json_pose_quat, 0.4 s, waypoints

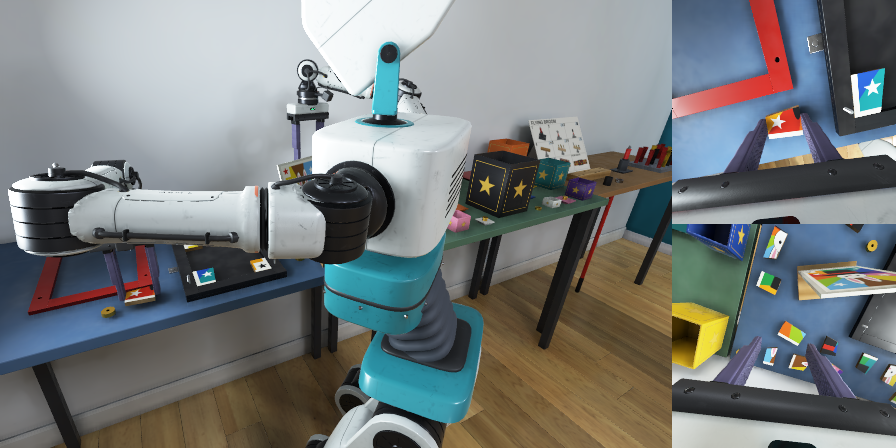R 450 -400 1029, 0 0 -100, 43 90 0, 74. L 530 205 850, 0 0 -100, -66 -75 0, 56. Base. Camera -131 618 1323, 38 -82 -42, -90 -43 3
{"right": {"position": [0.450, -0.400, 1.029], "rotation": [0.001, -0.219, -0.976, -0.001], "gripper": 0.074}, "left": {"position": [0.530, 0.205, 0.850], "rotation": [0.000, 0.935, -0.354, 0.001], "gripper": 0.056}, "base": [0.000, 0.000, 0.000]}

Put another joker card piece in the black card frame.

{"left": {"position": [0.516, 0.169, 0.888], "rotation": [0.000, 0.970, -0.244, 0.002], "gripper": 0.050}}
